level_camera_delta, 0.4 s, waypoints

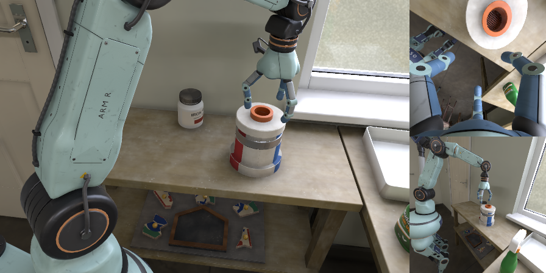R 173 426 662, 0 100 1, 100 0 -7, 94, tips 0 -55 147, 48 28 147, -48 28 147. Base. Camera 693, 2 62 78, 100 -3 0

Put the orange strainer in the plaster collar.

done
